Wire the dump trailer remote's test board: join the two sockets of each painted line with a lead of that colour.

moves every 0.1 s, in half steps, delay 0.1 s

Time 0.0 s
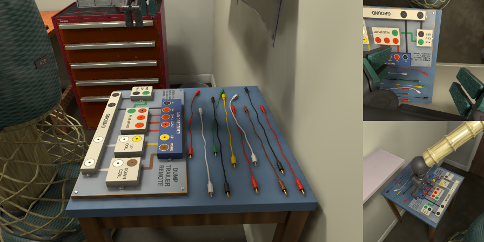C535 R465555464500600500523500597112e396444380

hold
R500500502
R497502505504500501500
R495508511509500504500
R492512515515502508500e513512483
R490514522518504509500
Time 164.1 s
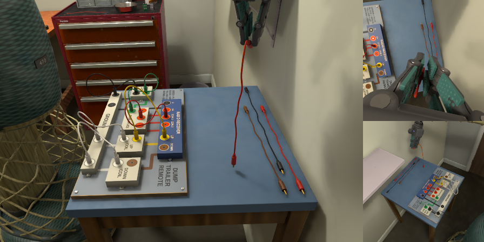C535 R532544392515594530590500456010e413493328

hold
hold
R495508505500498500500
R489520510498494501500
R482530514498490501500
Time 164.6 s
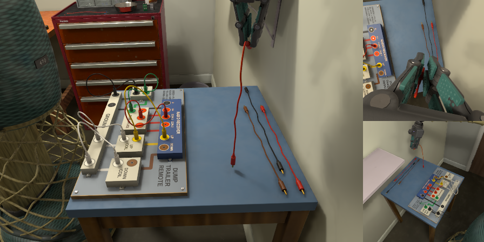C535 R531546392514595530591500458010e413493327

R474538520498486501500
R461546525496484501500e492502492
R447550530493482502500
R429546538491482504500
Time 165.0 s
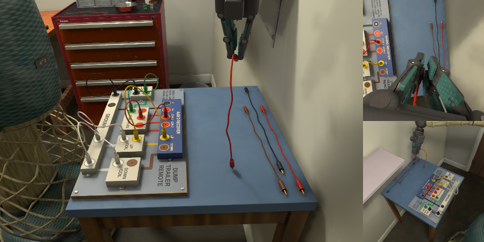C535 R523556398510596528595500468010e411494325

R415544545489482503500
R408538547486484505500
R406534553484486506500
R411536560478490507500
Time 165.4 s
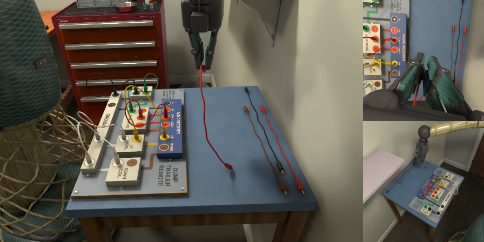C535 R504565408504598519598500480010e407491324

R420540567472490505500
R433548572466492506500
R447558573459496508500
R461568567454498509500
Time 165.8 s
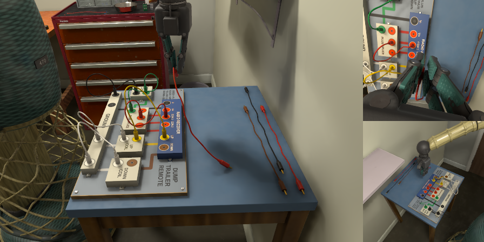C535 R489575423499600494599500485010e414480340

R473576557451502508500e586490626
R480584547451508506500e590514626
R486590538455512507500e586518637
R490580533461514507500e566508642
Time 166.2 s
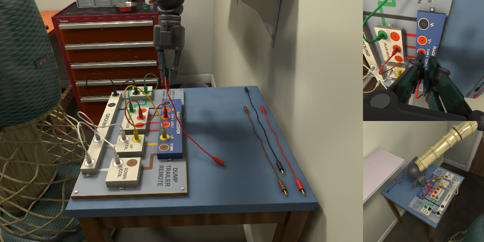C535 R484594433491591459598501480010e433480369

R491566527468516506500e552512624
R494548517478514505500e537520583
R496532509489510503500
R499516506496506501500
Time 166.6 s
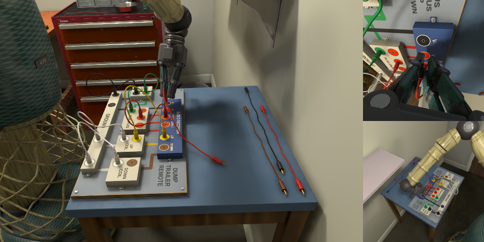C535 R483605437483582445596500470010e442484388

hold
hold
hold
hold
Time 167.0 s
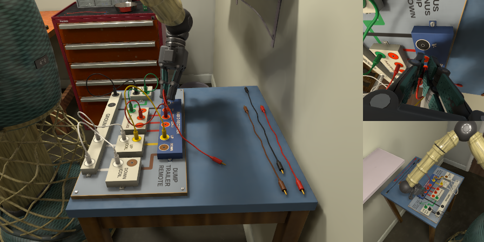C535 R483606437482581445595500469010e443484389

R500500500
hold
hold
hold
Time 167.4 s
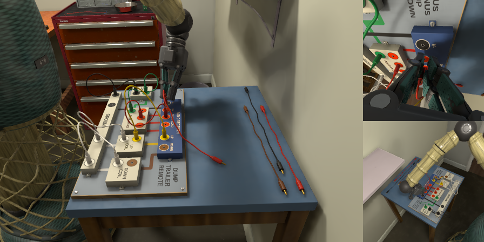C535 R483606437482581445595500469010e443484389

hold
hold
hold
hold
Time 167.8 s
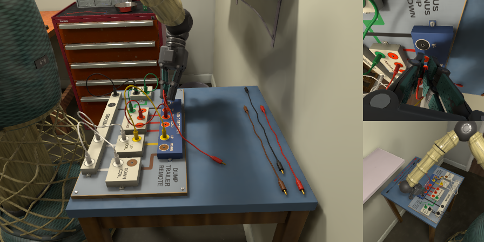C535 R483606437482581445595500469010e443484389

hold
hold
hold
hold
